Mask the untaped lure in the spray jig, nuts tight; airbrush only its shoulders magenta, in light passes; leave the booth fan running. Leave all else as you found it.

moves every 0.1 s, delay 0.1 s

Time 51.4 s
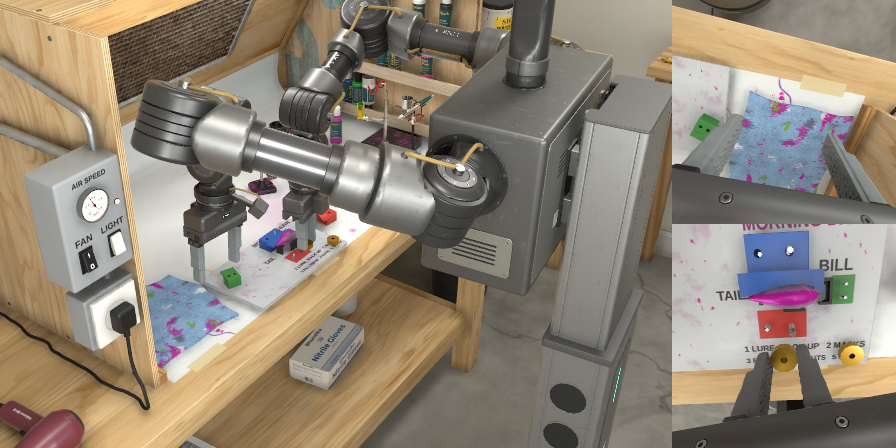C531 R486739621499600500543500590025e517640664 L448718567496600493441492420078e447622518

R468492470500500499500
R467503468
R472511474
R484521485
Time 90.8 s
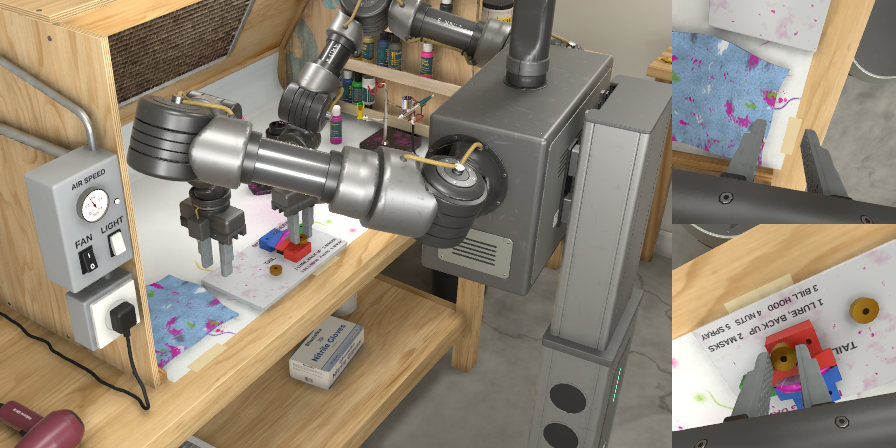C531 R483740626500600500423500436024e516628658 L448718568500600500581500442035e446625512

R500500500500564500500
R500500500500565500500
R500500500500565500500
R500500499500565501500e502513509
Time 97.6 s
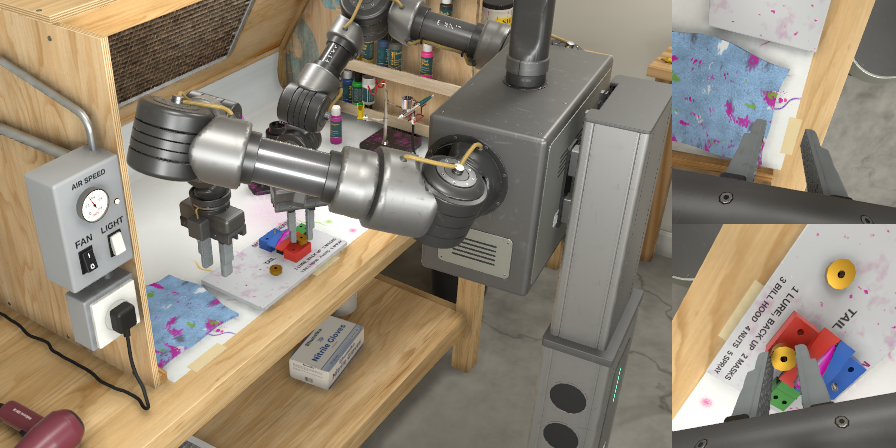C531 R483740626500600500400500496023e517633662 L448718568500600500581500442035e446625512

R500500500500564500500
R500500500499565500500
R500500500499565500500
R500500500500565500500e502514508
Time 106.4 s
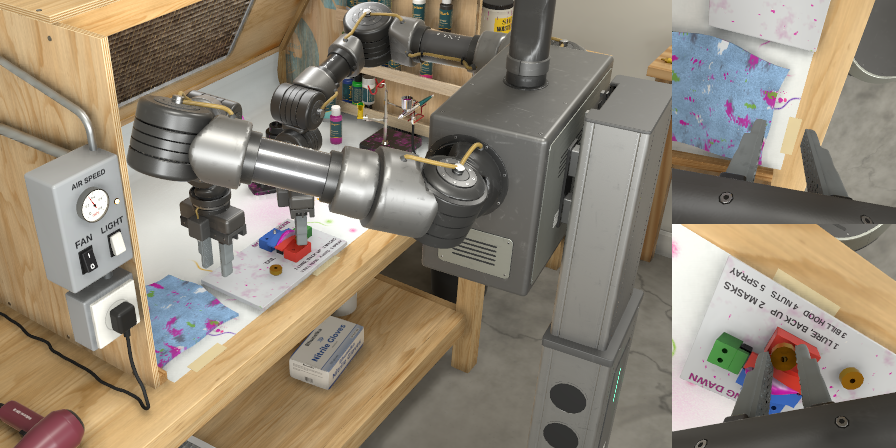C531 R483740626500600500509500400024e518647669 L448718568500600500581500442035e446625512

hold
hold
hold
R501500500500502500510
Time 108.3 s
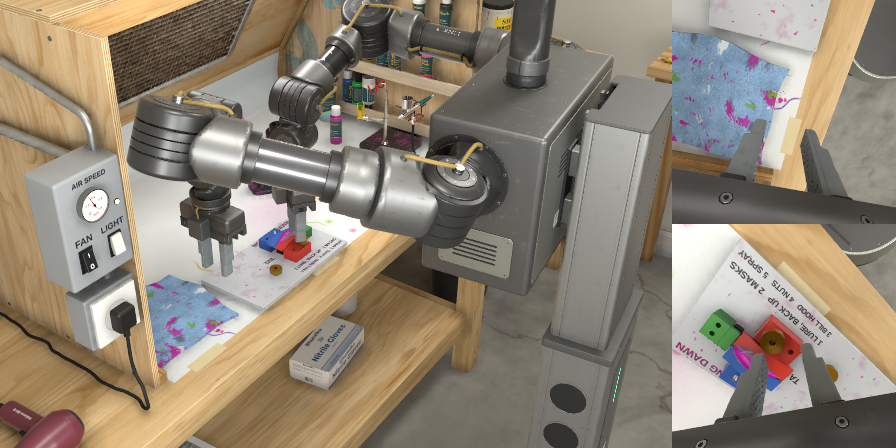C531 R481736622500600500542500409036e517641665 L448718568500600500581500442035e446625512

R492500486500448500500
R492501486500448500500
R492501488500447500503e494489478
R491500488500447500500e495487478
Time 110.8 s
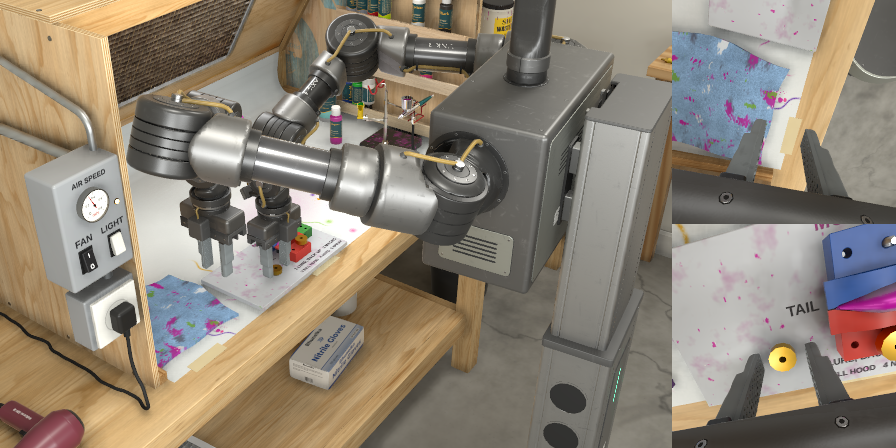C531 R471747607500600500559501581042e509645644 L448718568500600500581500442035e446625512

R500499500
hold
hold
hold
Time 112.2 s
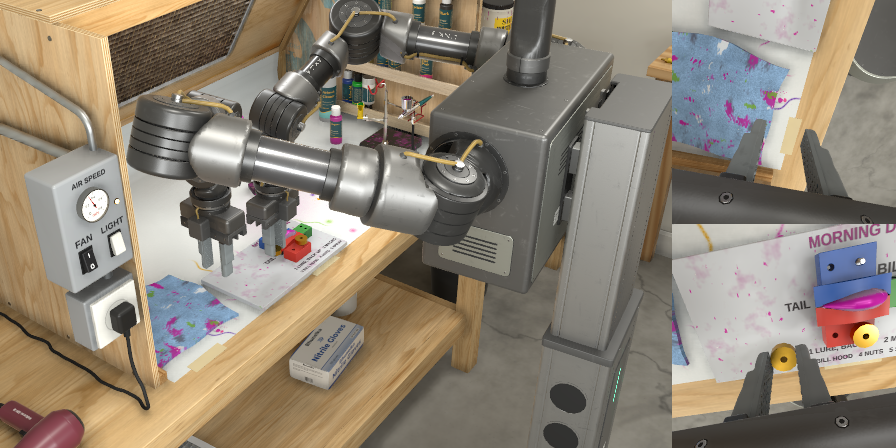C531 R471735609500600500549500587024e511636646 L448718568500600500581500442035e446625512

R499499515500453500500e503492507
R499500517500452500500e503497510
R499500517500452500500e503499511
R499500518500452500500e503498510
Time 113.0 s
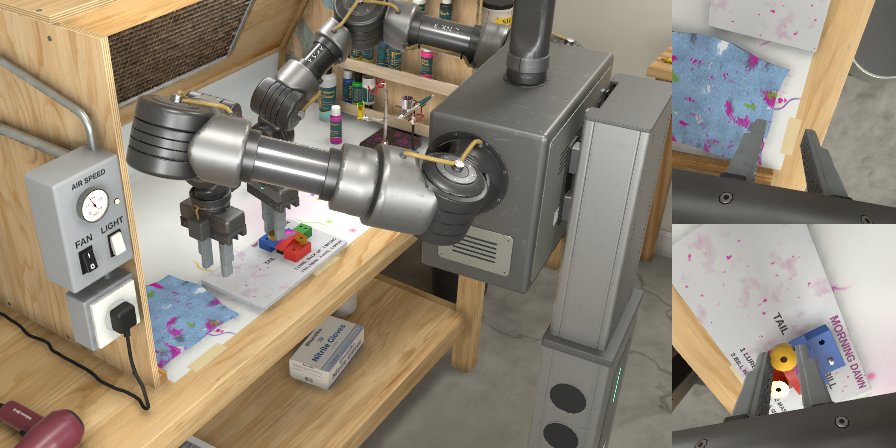C531 R470735622500600500429500571024e513632653 L448719568500600500581500442035e446625512

R498500517500451500500e503498508
R498500517500452500500e503500509
R499500517500452500500e503500509
R499500517500454500500
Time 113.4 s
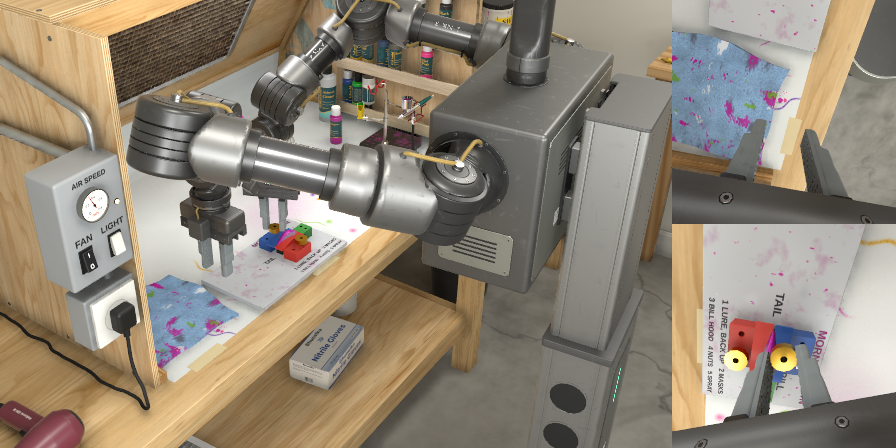C531 R469735629500600500401500512024e514631656 L448719568500600500581500442035e446625512

R499500515500457500500
R499500512500466500500
R500500508500476500500
R500500504500488500500
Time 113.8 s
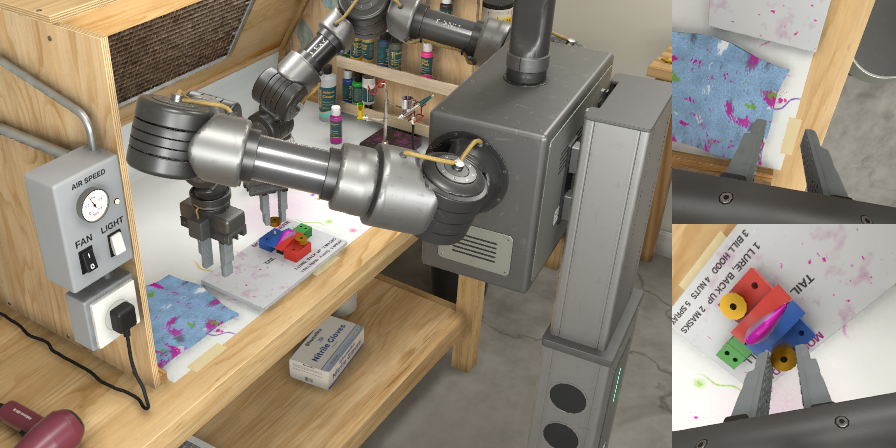C531 R469735635500600500410500455024e515629658 L448719568500600500581500442035e446625512

hold
hold
R500500500500500500500
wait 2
R500505500
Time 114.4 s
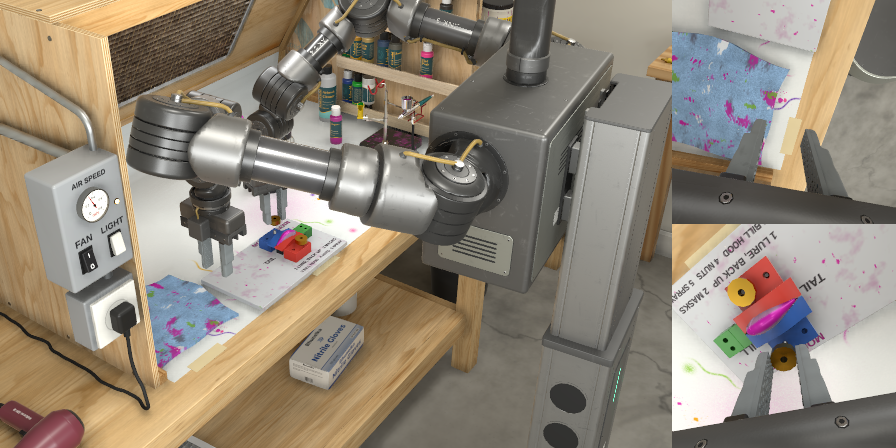C531 R469735636500600500416500446024e516628658 L448719568500600500581500442035e446625512

R500510500
R500512499
R500510499
R500506500
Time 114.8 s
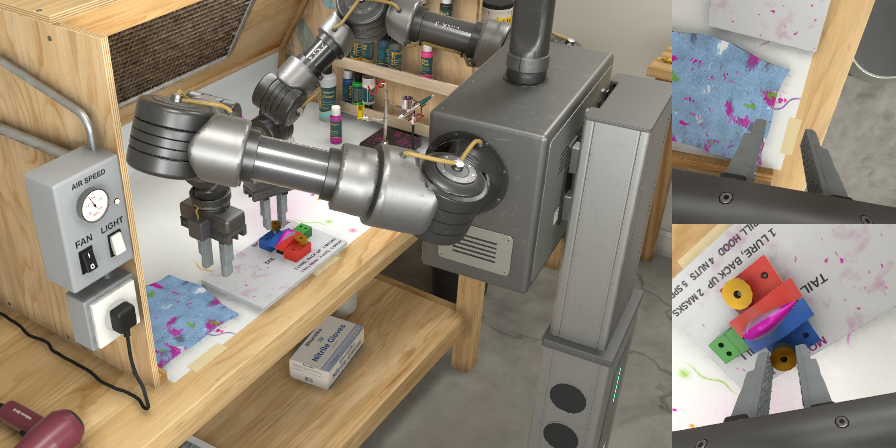C531 R469739636500600500416500446024e515631657 L448719568500600500581500442035e446625512

hold
hold
R500501501500524500500
R500501500500549500500e502518513
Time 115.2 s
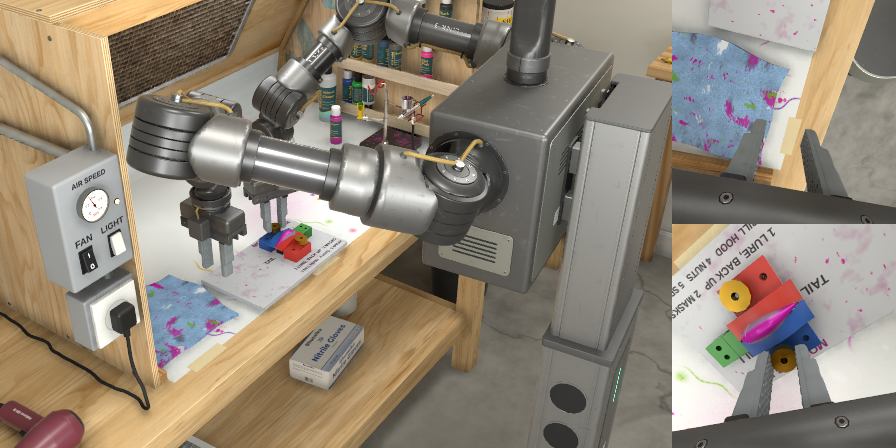C531 R469740636500600500415500447023e515632657 L448718568500600500581500442035e446625512

R500501500500564500500
R500501501500566500500
R500501501500565500500
R501501501500566500500
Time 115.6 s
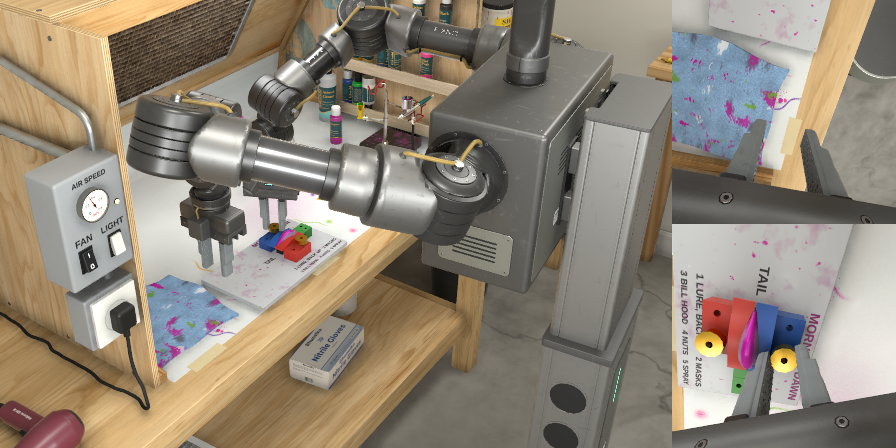C531 R469740636500600500404500530023e515639662 L448719568500600500581500442035e446625512

R501501501500565500500
R501501500500566500500
R501501500500565500500e501513505
R501501500500564500500e501507502
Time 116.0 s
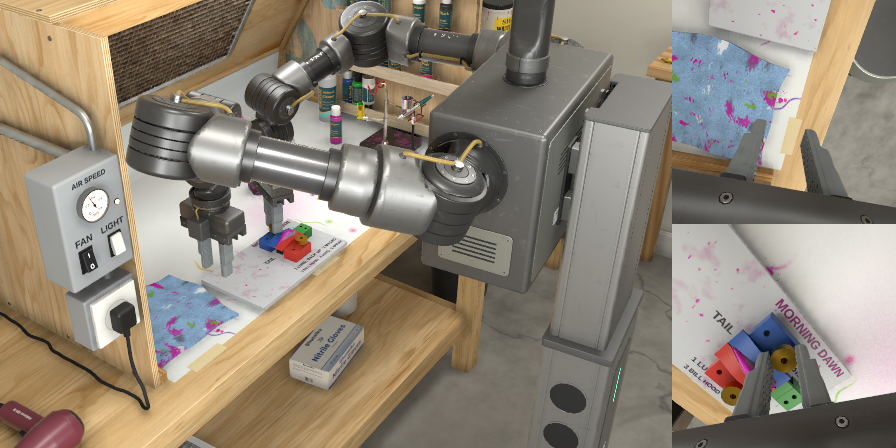C531 R468740636500600500475500597023e516647665 L448719568500600500581500442035e446625512

R501501500500565500500e500502501
R501501500500565500500e500499500
R501501500500565500500e500502501
R501501499500564500500e500502500
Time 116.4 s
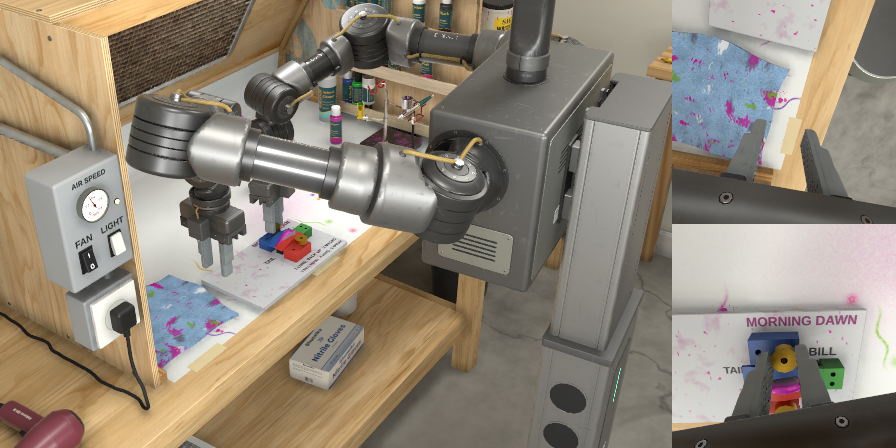C531 R468740636500600500551500586023e517647666 L448718568500600500581500442035e446624512

R501501499500564500500e500499499
R501501499500564500500e499499500
R501501499500566500500e500502500
R501501499500565500500e500502500
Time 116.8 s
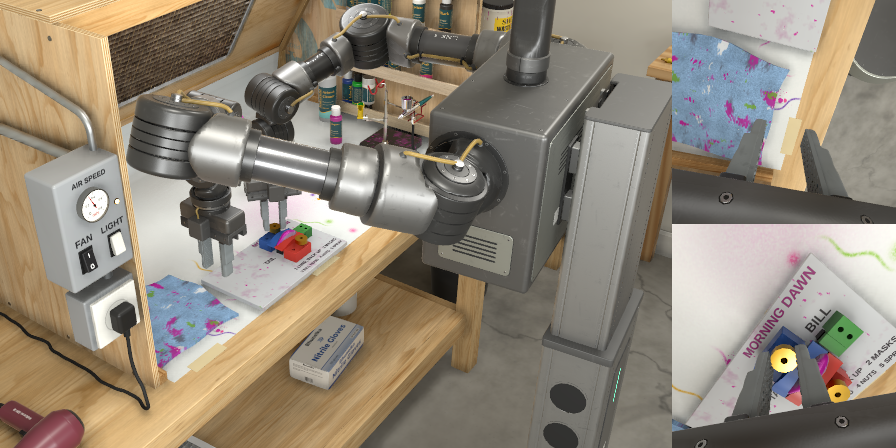C531 R469740636500600500599500515023e517647665 L448719568500600500581500442035e446625512

R501501499500565500500e500502500
R501501499500564500500e499500500
R500501499500565500500e499500499
R500501499500565500500e500501500 Le500501500
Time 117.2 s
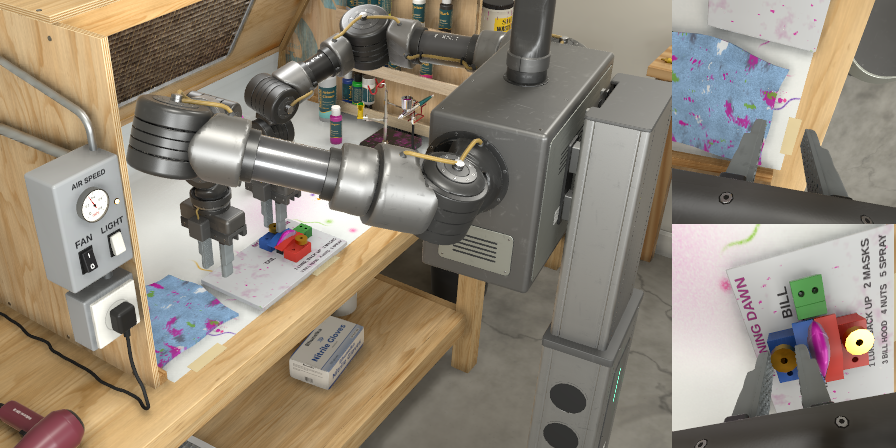C531 R469740636500600500565500424023e516647665 L448719568500600500581500442035e446625512

R500501499500565500500e500501500 Le500501500
R500501499500561500500
R500501500500540500500
R500501500500517500500
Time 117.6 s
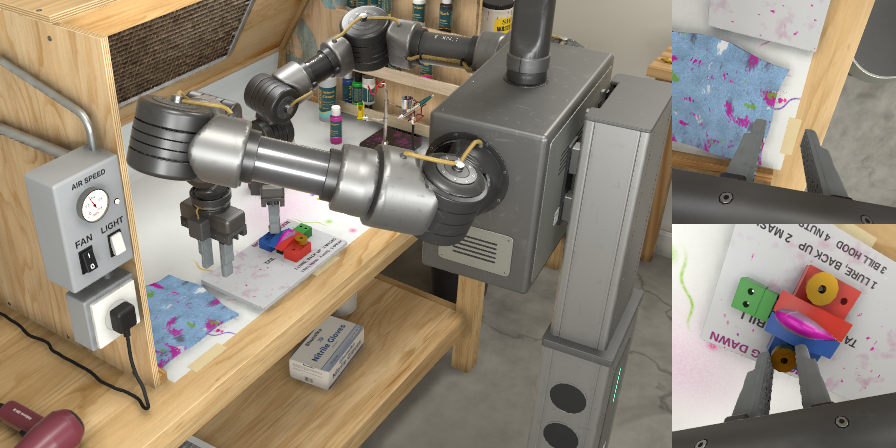C531 R469740636500600500497500400023e517648666 L448719568500600500581500442035e446625512

hold
hold
R500501500500500500510
R500501500500500500507
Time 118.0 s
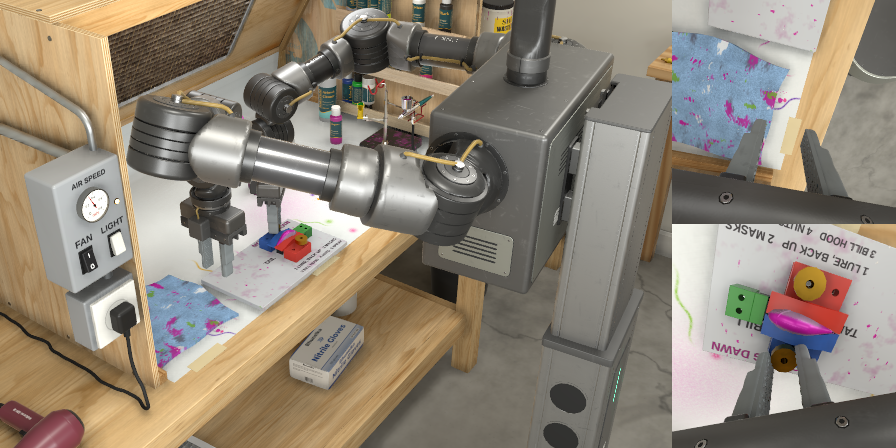C531 R469740636500600500490500400023e517649666 L448718568500600500581500442035e446625512

hold
hold
R500499500500495500500e499496499
R500499500500475500500e498489498
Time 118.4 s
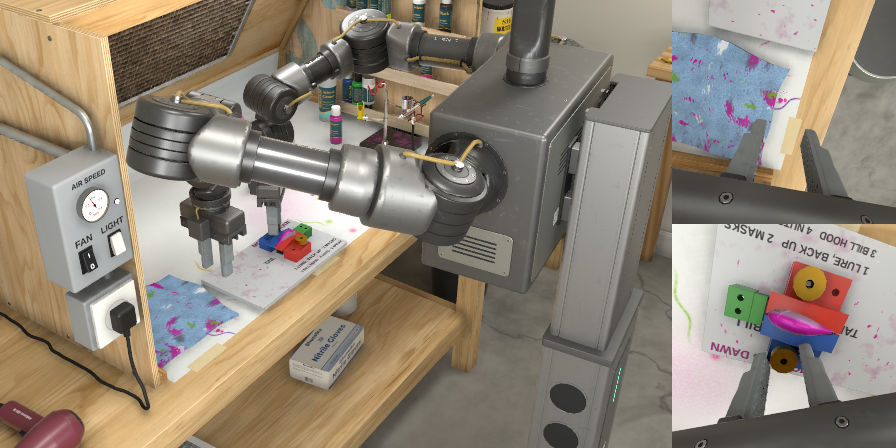C531 R469740636500600500492500400030e517649666 L448718568500600500581500442035e446625512

R500498500500452500500
R500495500500438500500
R500492500500435500500
R500494500500435500500e499479494
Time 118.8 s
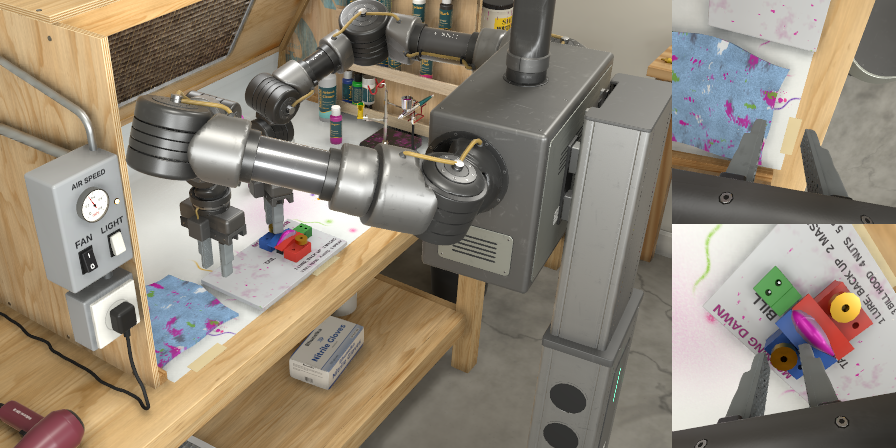C531 R469739636500600500562500422030e516643664 L448719568500600500581500442035e446625512

R501497500500435500500e499480493
R500499500500435500500
R500500500500436500500
R500500500500436500500e499491494
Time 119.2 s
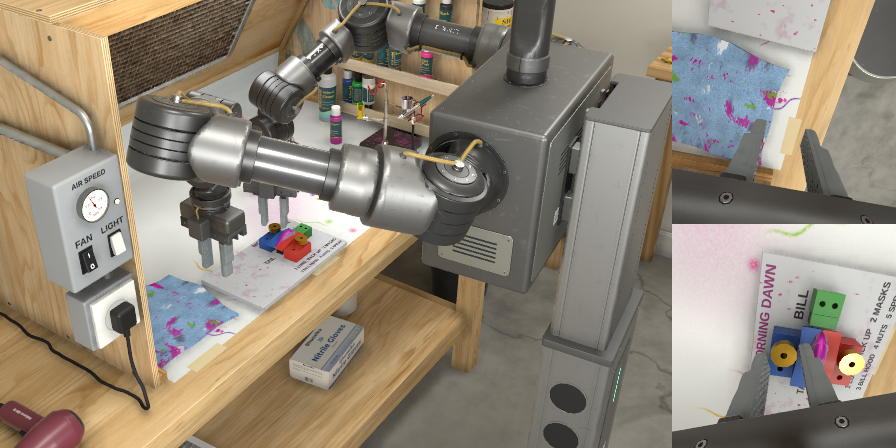C531 R469738636500600500599500488030e516637662 L448719568500600500581500442035e446625512

R500499500500435500500e500495498
R501500500500434500500e500502501
R500500500500436500500
R500500500500435500500e500498499
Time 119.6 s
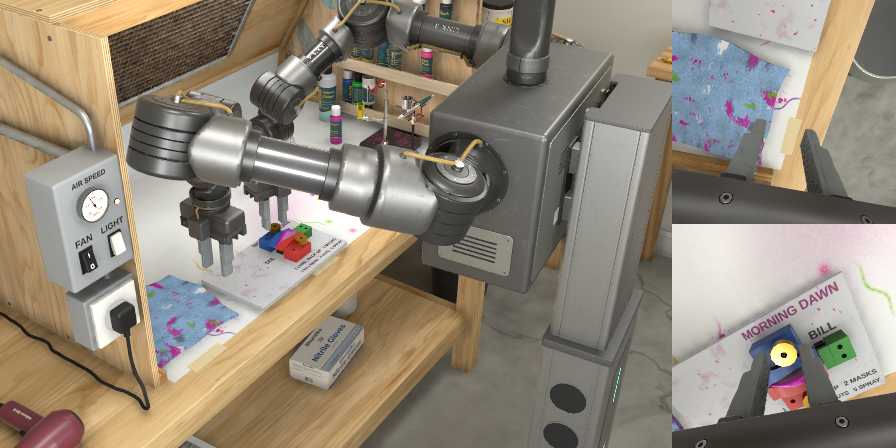C531 R469738636500600500571500571030e515635661 L448718568500600500581500442035e446625512

R500499500500435500500e500500500
R500500500500435500500e501504504
R500500500500435500500e500502501
R500500500500435500500e500500500
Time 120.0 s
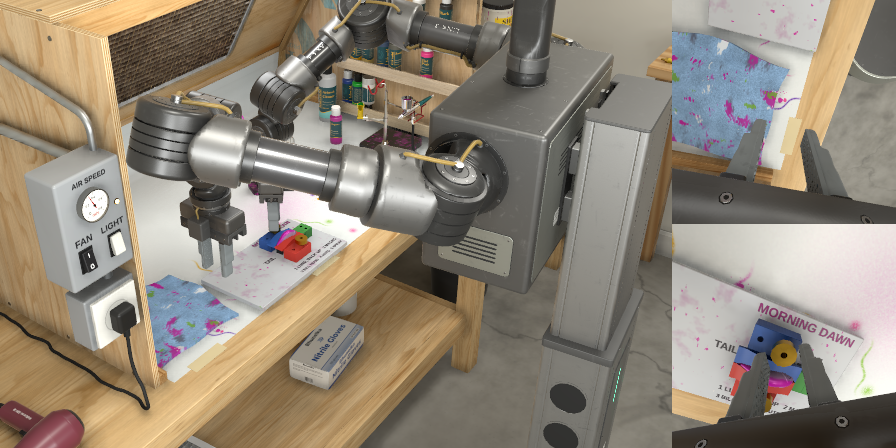C531 R469738636500600500478500598030e516635661 L448718568500600500581500442035e446625512

R501500500500436500500e500500500
R500500500500435500500e500500500
R500500500500435500500e500499500
R500500500500434500500e500498499
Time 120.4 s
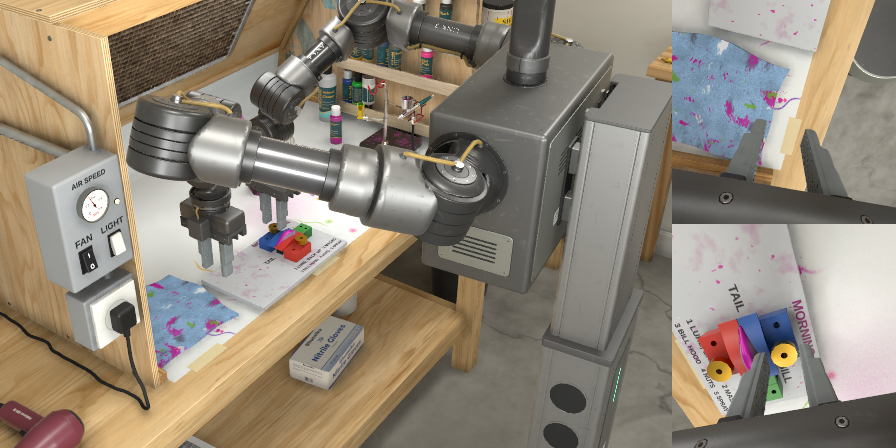C531 R469738636500600500416500554030e516635661 L448719568500600500581500442035e446625512

R501500500500435500500e500500500
R500504500500436500500
R500507500500440500500
R500506500500460500500
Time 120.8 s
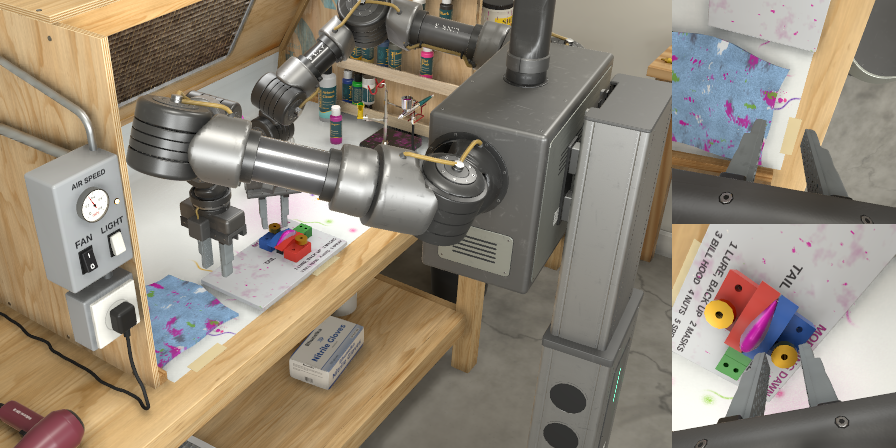C531 R469739636500600500405500468030e515634660 L448719568500600500581500442035e446625512

R500502500500483500485
R500500500500497500500
hold
hold
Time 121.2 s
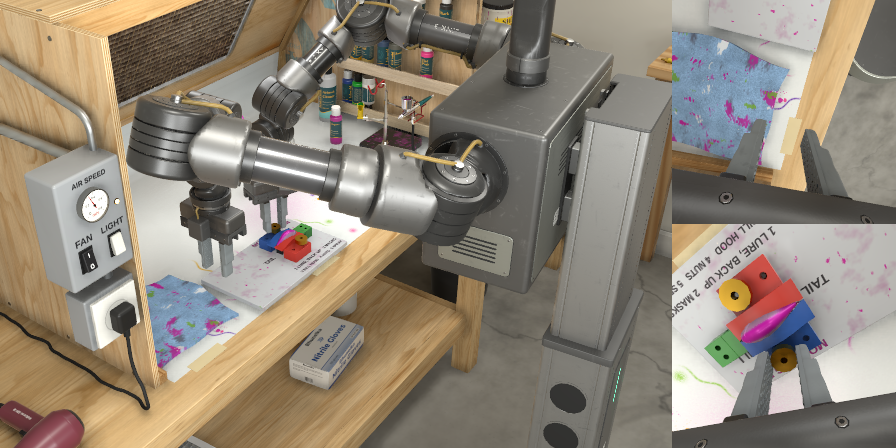C531 R469740636500600500416500445024e515633658 L448719568500600500581500442035e446625512

R500500500500505500500
R500500500500525500500
R500500500500548500500
R500500500500561500500
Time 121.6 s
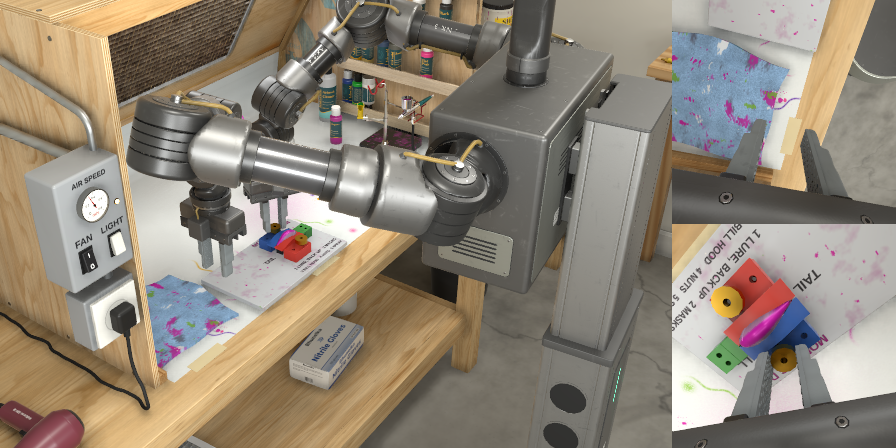C531 R469740636500600500406500465024e515634659 L448719568500600500581500442035e446625512

R500500500500565500500
R501500500500565500500
R501500500500565500500
R501500500500565500500
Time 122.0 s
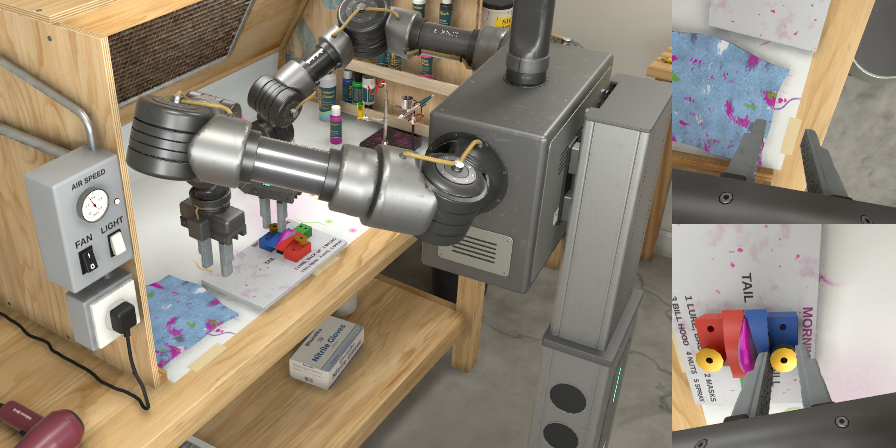C531 R469740636500600500413500550024e516640663 L448719568500600500581500442035e446625512

R501500500500565500500
R501500500500565500500
R501500500500564500500e500508504
R501500500500565500500e500501501
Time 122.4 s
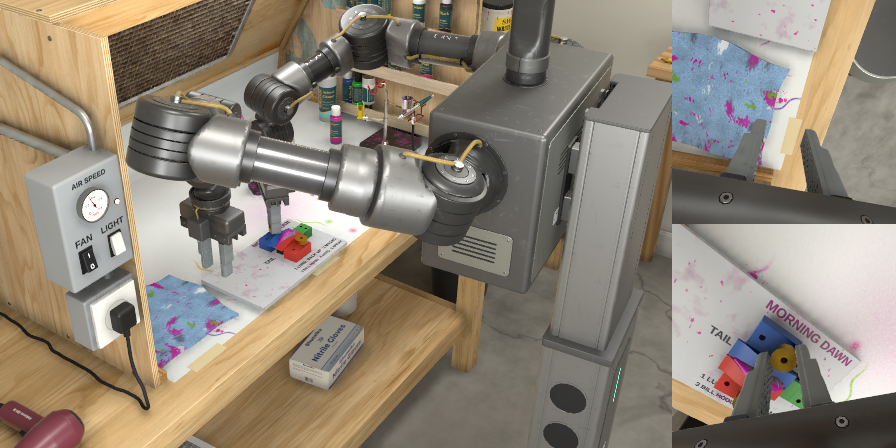C531 R469740636500600500486500599024e516647665 L448719568500600500581500442035e446625512

R501500500500565500500e500498500
R501500500500565500500e500500501
R501500500500565500500e500498500
R501500500500565500500e500500501
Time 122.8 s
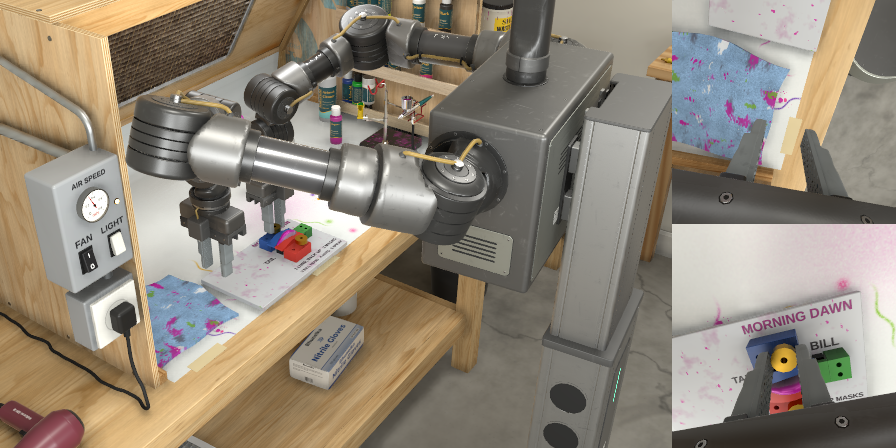C531 R469740636500600500568500573024e516647665 L448719568500600500581500442035e446625512

R501500500500565500500e500500501
R500500500500565500500e499500501
R500500500500565500500e499501501
R500500500500565500500e500500500
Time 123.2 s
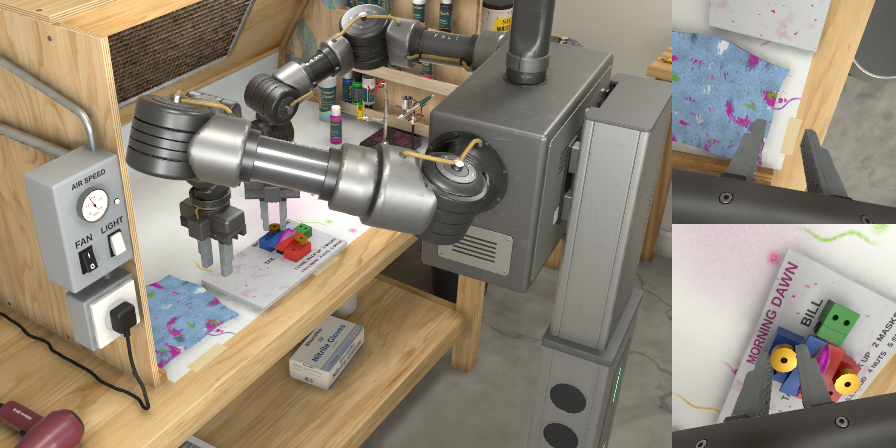C531 R469740636500600500600500493024e517647666 L448718568500600500581500442035e446625512

R500500500500565500500e500499500
R500500500500565500500e501500500
R500500500500564500500e500499500
R500500500500564500500e500500500
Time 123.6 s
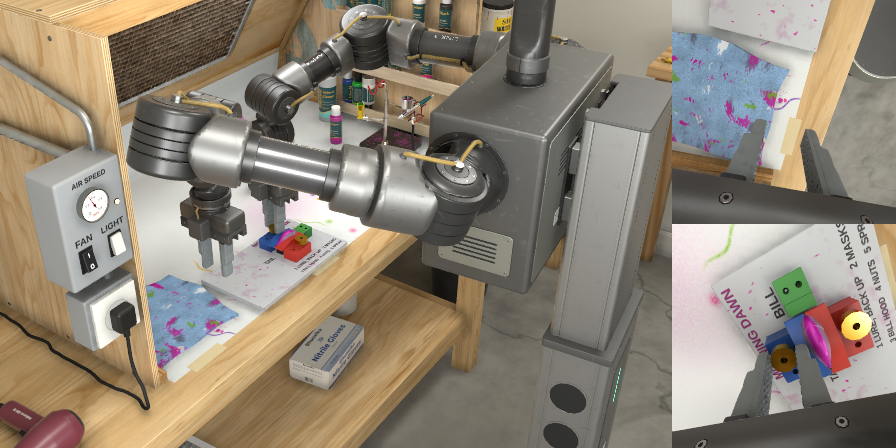C531 R469740636500600500556500417024e517647666 L448719568500600500581500442035e446625512

R500500500500561500500e500500500
R500500500500541500500
hold
hold
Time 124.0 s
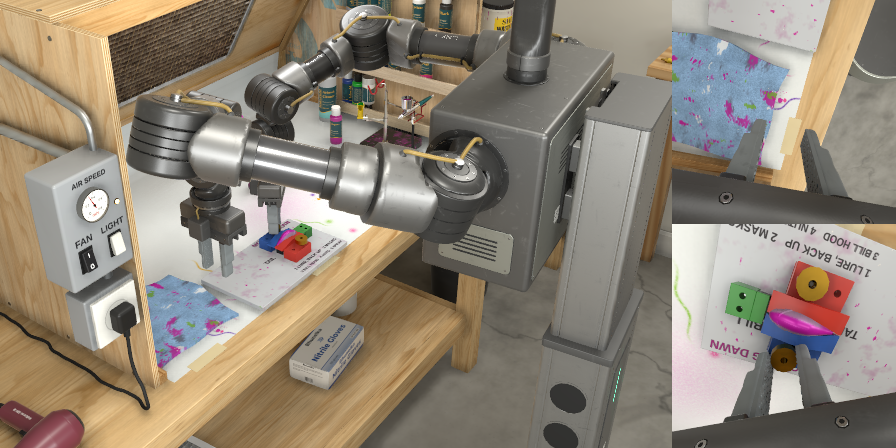C531 R469740636500600500491500400024e517648666 L448719568500600500581500442035e446625512

hold
R500500500500500500510
R500500500500500500507
hold
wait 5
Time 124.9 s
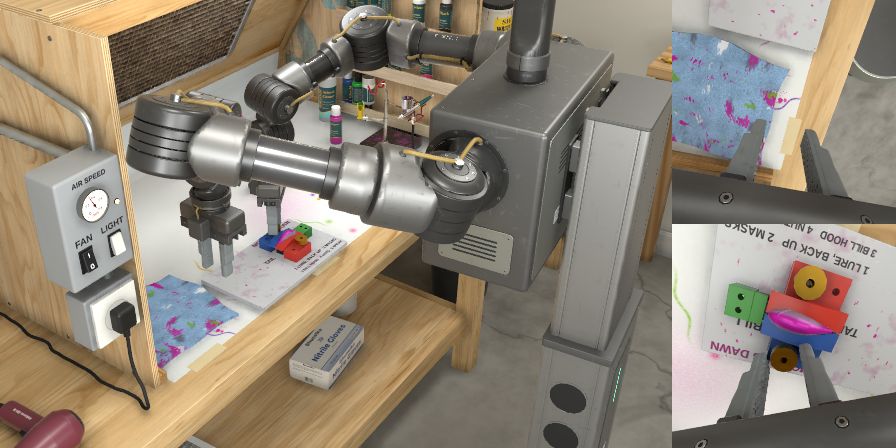C531 R469740636500600500491500400031e517648666 L448719568500600500581500442035e446625512

R501500500500487500500
R500499500500463500500
R500497500500443500500e498483493
R500493500501436500500
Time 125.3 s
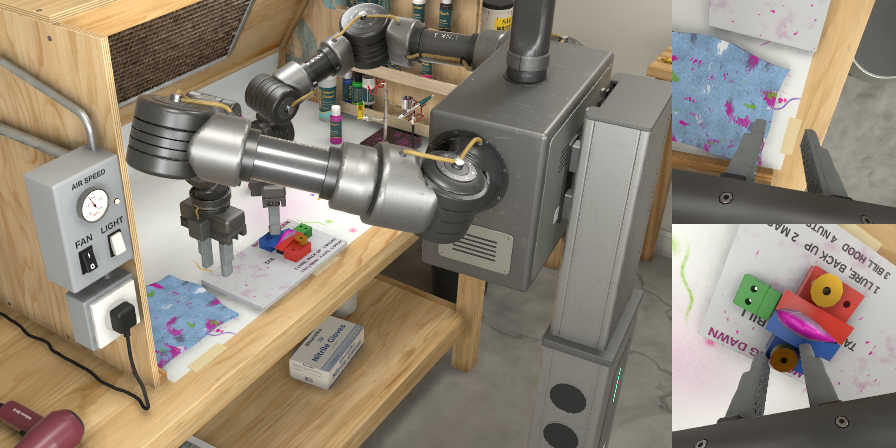C531 R469740636500600500522500403031e516647665 L448719568500600500581500442035e446625512

R501492500501436500500
R500494500500435500500
R500499500500435500500e499483493
R500500500500436500500
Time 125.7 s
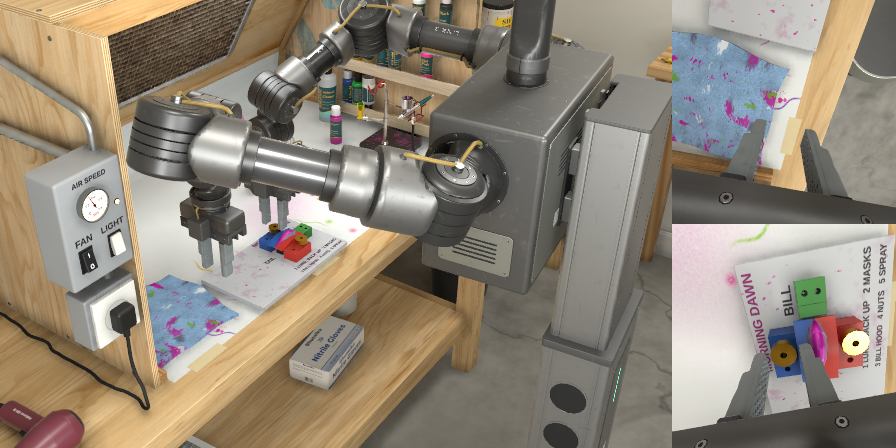C531 R469738636500600500594500467031e516637662 L448718568500600500581500442035e446625512

R501500500500435500500e499489494
R500500500500435500500e500497499
R500500500500435500500e500502501
R500500501500435500500e500500500
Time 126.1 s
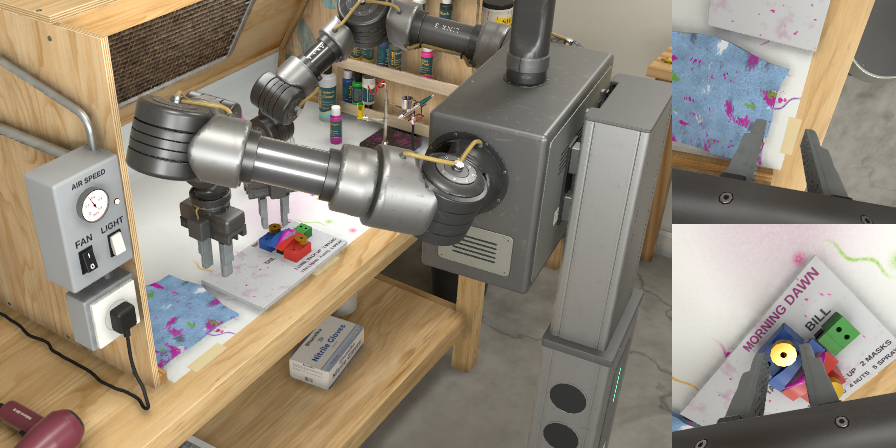C531 R469738636500600500590500543031e515634661 L448719568500600500581500442035e446625512

R500500500500435500500e500500500
R500499499500435500500e500500500
R500500499500435500500e500502501
R500500500500435500500e500500500
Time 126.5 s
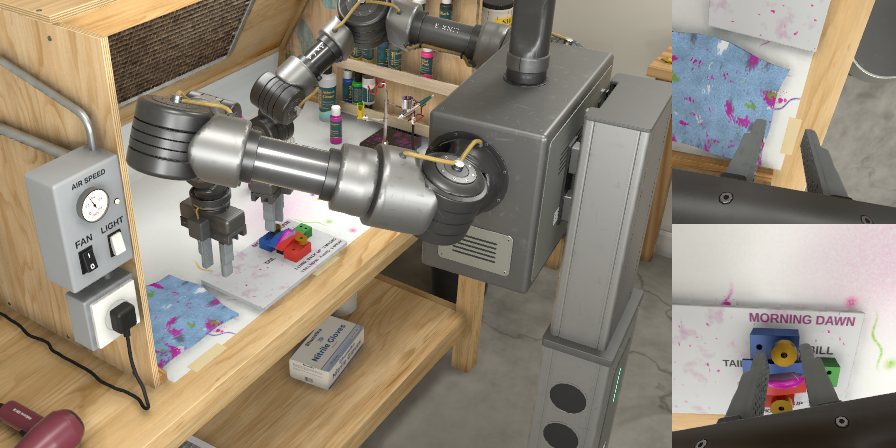C531 R469738636500600500523500597031e515635661 L448719568500600500581500442035e446625512

R500500501500436500500e500500500
R500500500500434500500e500498499
R500500500500435500500e500500500
R501500500500434500500e500500500
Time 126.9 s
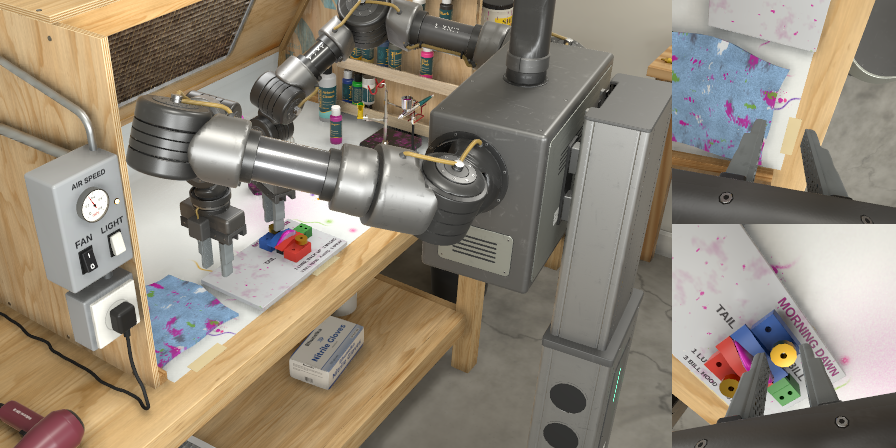C531 R469738636500600500430500571031e515634660 L448719568500600500581500442035e446625512

R501499500500435500500e500500500
R500499500500436500500e500500500
R500502500500435500500
R500506500500435500500
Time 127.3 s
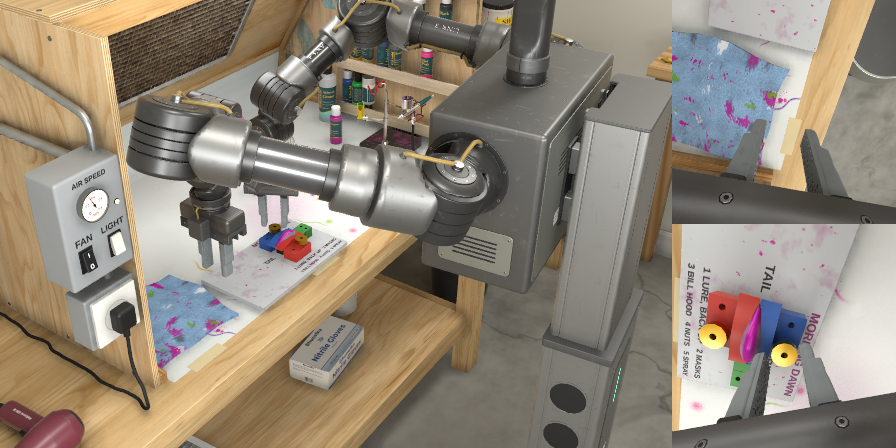C531 R469738636500600500400500501031e515634660 L448719568500600500581500442035e446625512

R500507500500448500500
R500504500500472500500
R500501500500492500484
R500500500500499500500
